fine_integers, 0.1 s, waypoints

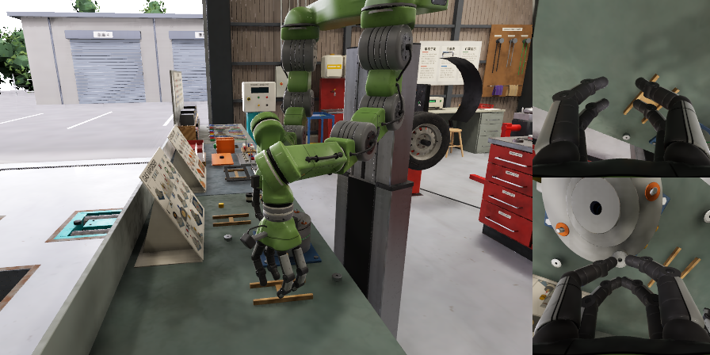R 389 103 127, -1 0 -100, -11 99 0, 10, tips 17 -13 144, 18 13 144, -18 5 145, -18 -4 145. L 513 354 100, -1 0 -100, 18 -98 0, 37, tips 19 27 146, 18 -26 147, -18 -26 147, -18 27 146. Base. Camera 863 918 519, -48 -83 -28, -87 50 -1
38892,10267,12742,1745,-31295,-15,989,1660,-1271,14415,1842,1318,14448,-1842,462,14513,-1842,-448,14504,51329,35446,9998,31266,2798,-90,3721,1862,2696,14639,1842,-2625,14671,-1842,-2646,14651,-1842,2675,14628,0,0,0

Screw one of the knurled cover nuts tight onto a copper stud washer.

38839,9374,11942,-3570,-31200,89,0,1848,1228,13027,1842,-2551,11912,-1842,-3430,11469,-1842,3399,11458,51432,35400,9979,31263,2798,-101,3754,1866,2681,14636,1842,-2694,14648,-1842,-2556,14658,-1842,2682,14622,-2,-12,-2
